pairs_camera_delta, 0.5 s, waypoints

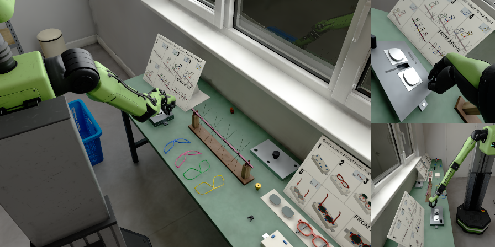R -95 -69 1663, 6 67 74, 48 -67 57, 11, tips 14 32 124, 24 55 125, 6 60 125, -10 43 56. Base. Camera 1151, -3 -72 -69

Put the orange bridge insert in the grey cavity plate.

position x=+0 y=+1 z=-1 rotation rx=-0.1 ry=+0.0 rz=+0.0 grip=+13 thumb thumb_x=+1 thumb_y=-5 thumb_z=+0 index index_x=+0 index_y=+11 index_z=+0 middle middle_x=+0 middle_y=+7 middle_z=+0 ring ring_x=+0 ring_y=-2 ring_z=+9 | base forward=+0 left=+0 turn_left=+0.0
